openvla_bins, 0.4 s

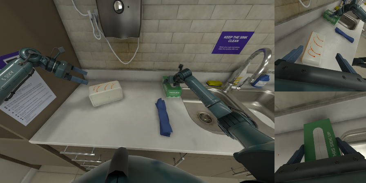R 272 -72 729, 2 11 99, 100 0 -2, 101. L -294 -80 516, 71 29 64, 43 54 -72, 110. Base. Head -9 40. Camera 495, 0 -77 -64

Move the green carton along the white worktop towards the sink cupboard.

128 128 128 128 128 128 229 125 131 145 127 126 143 255 128 128 128 128 128
